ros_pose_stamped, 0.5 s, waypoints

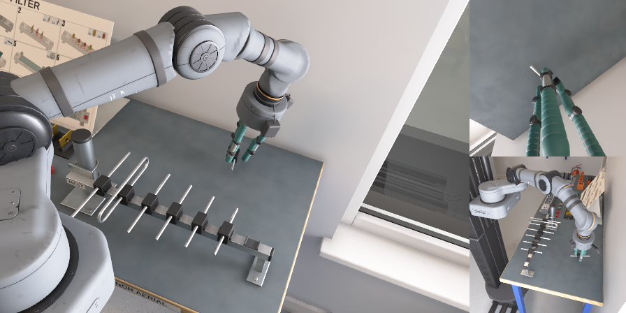R 604 -113 906, 2 24 -97, -22 95 23, 37. Base. Camera -102 -303 1586, 70 19 -69, 37 -92 11
pose: {position: {x: 0.6042, y: -0.1135, z: 0.9059}, orientation: {x: -0.106, y: 0.987, z: 0.120, w: 0.022}}
gripper: {position: 0.0372}
base: {forward: 0.0000, left: 0.0000, turn_left: 0.000}

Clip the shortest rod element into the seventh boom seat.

pose: {position: {x: 0.5566, y: -0.1470, z: 0.9275}, orientation: {x: -0.423, y: 0.876, z: 0.207, w: 0.100}}
gripper: {position: 0.0000}
base: {forward: 0.0000, left: 0.0001, turn_left: 0.000}
